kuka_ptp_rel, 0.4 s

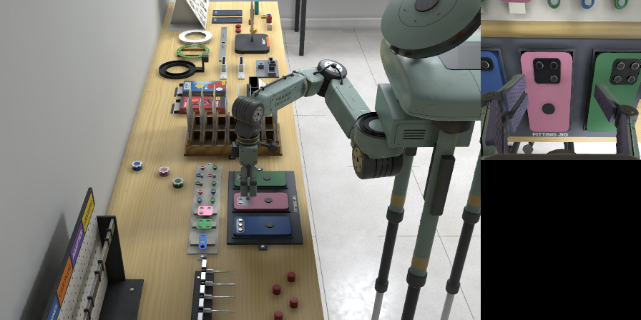R joints 80 100 -77 129 106 -94 50, 574 -87 72, 0 0 -100, 0 -100 0, 87. Torso joints 618. Base. Camera 591 1365 1120, 0 -83 -55, -100 0 -1

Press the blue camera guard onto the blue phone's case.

PTP_REL {A1 -19.69, A2 2.68, A3 -3.83, A4 -9.90, A5 -0.29, A6 1.54, A7 8.86}
